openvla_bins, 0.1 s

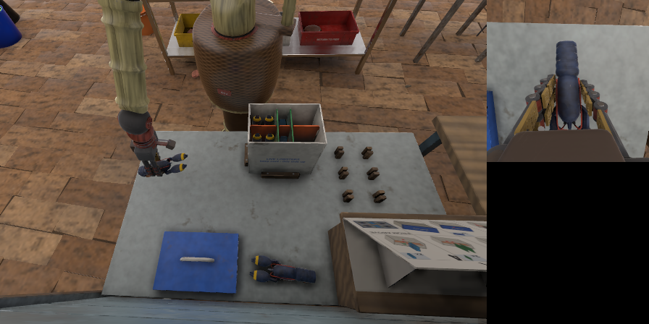R -335 17 848, -13 48 87, -3 -87 48, 43. Base. Camera 821, -4 -48 -88

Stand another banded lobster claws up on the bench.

137 124 126 129 140 114 65 128 128 128
